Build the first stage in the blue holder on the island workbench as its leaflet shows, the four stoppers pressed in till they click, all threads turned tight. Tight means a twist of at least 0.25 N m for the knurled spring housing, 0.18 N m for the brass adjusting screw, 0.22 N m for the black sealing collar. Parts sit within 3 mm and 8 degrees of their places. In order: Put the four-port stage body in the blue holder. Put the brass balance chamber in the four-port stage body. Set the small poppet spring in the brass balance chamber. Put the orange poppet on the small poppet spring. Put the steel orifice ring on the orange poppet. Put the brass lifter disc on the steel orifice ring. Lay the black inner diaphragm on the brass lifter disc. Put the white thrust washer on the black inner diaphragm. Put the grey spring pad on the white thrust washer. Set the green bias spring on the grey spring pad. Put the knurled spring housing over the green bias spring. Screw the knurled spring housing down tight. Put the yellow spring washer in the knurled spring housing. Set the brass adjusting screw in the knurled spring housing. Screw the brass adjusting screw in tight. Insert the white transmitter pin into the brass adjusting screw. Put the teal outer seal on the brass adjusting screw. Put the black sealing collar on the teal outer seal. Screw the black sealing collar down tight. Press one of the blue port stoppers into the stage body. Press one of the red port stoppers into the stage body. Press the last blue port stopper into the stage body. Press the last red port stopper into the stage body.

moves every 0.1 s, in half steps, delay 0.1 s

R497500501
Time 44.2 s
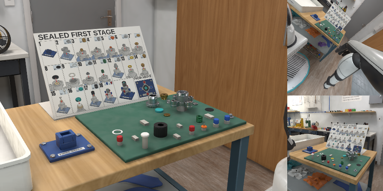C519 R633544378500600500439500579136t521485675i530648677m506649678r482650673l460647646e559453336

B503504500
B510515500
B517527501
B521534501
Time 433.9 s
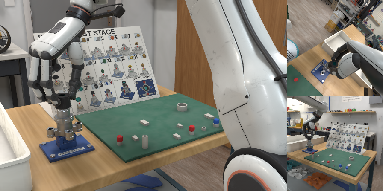C519 R446569439500600500431500428031t522540676i534592678m509592677r485561579l469559572e517489378

R503498499502572501500
R503498499502582501500
R503500499502582501500
R504498498503580502500
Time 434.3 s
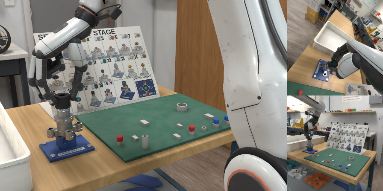C519 R446569439501600499406501465031t522539676i534592678m509592677r485561579l469559572e524482367

R504498498503574502500
R503500499503566502500
R503498499504562501500
R503498499504556501500
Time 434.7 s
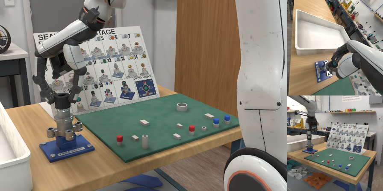C519 R446569439500600498402501520031t522539676i534592678m509592677r485561579l469559572e531476353

R503500499504548501500
R503498499503544499500
R501498498503540499500
R501500498503538499500t500511498
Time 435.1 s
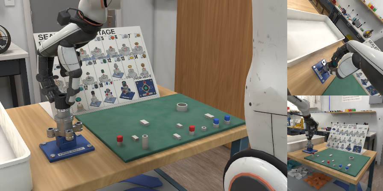C519 R446569439500600499417500556031t522540676i534592678m509592677r485561579l469559572e535475344

R503500499501536498500
R503500499500534500500
R503500499500536500500
R503500499501538498500
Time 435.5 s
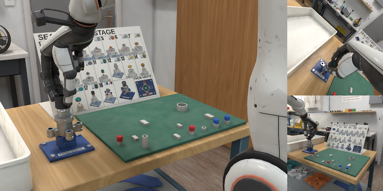C519 R446569439500600500436500577031t521540676i534592678m509592677r485561579l469559572e536474341

R501500498501540498500
R501500498500544500500
R503500499500550500500
R502500501501560498500
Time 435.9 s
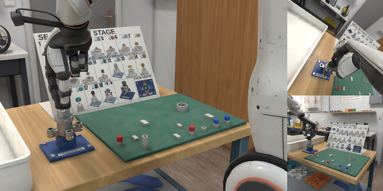C519 R446569439499600500466500594031t521540676i534592678m509593677r485561579l469559572e535474341

R502500501499574497500
R502500501499584497500
R502500501499590497500
R502502501498596499500
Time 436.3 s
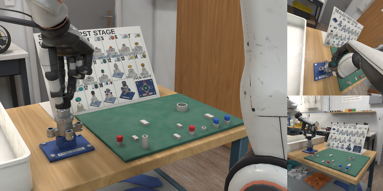C519 R446569439499600500523500597031t521539676i534591678m509592677r485561579l469559572e523477348

R500502500498594499500
R500500500498592499500
R502500501497594498500
R502500501497592498500
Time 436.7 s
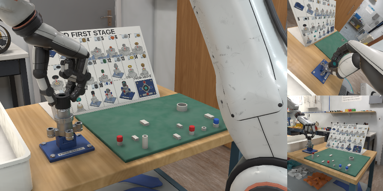C519 R446569439499600502575500566031t520539676i534591678m509592677r485561579l469559572e510482356

R502502501496584499500t502509498i500496499m500497499
R503502499496546499500t501503500i500499500m500499500
R503500499497504501500t501499500i500501500m500501500
R503500499497458501500t501498500i500502500m500501500
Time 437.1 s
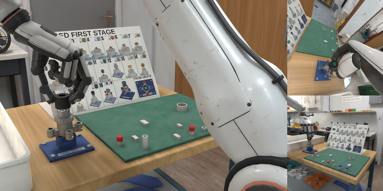C519 R446569439500600501599500516032t519538677i534591678m509593678r485561579l469559572e498492366

R503500499498424499500t501498500i500502500m500502500
R502498497500408500500t500498500i500503500m500503500
R502496497500406500500t500496500i500506500m500505500r500499502l500499502
R502496497502404501500t500496500i500506500r501496504
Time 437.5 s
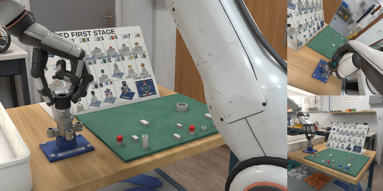C519 R446570439501600500581499558037t520536677i534594678m509595678r485561579l469559572e506485358

R502496497501406503500t501498500m500503500r500498508l501497507
R502496497501408503500r500499506l501499504
R504494498501408503500r500500504l501498507
R502494497502416504500r500500503l501499506
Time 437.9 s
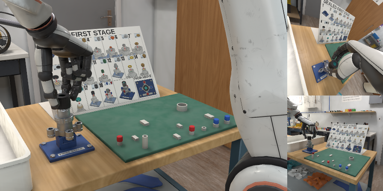C519 R446570439502600499523500597046t521533677i534600678m509599678r486558587l469557578e524477348

R504494498502422504500r500500503
R504496498501436503500r500500503
R503496499501448503500r500500503l501500501
R502496501502456504500r500500503
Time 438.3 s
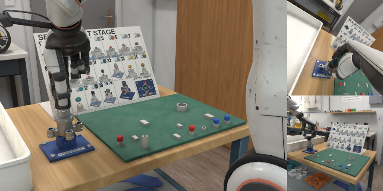C519 R446570439502600500462501593046t521533677i534600678m509600678r486557591l470556584e535474341

R503494502502458504500
R504494501501462503500
R503496499499466502500
R502498501499466502500
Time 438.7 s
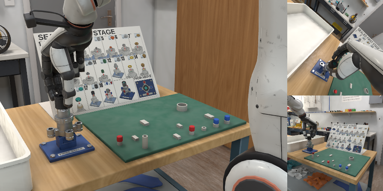C519 R447569439502600501436500577046t521533677i534600678m509600678r486557593l470556584e536474341

R502498501499464502500
R502496501498462503500
R502496501498462503500
R502498501499458502500
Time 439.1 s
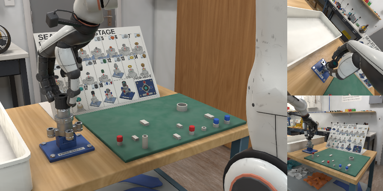C519 R447569439501600500420501559046t521533677i534600678m509600678r486557593l470556584e535475343

R501498503499452502500
R502496501499448502500
R502496501499444502500
R502496501499436502500
